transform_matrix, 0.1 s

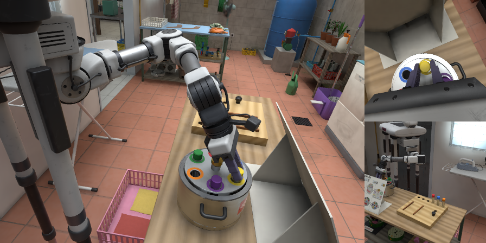R 398 -470 166, 16 -47 -87, -95 -32 0, 26. Base. Camera -50 -595 570, 70 48 -52, 60 -80 7
matrix: 0.280 -0.946 0.161 0.398 -0.821 -0.323 -0.470 -0.470 0.497 -0.001 -0.868 0.166; gripper: 0.026
base: 0.000 0.000 0.000

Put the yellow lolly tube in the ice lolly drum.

matrix: 0.279 -0.946 0.162 0.398 -0.821 -0.323 -0.470 -0.470 0.497 -0.001 -0.868 0.158; gripper: 0.016
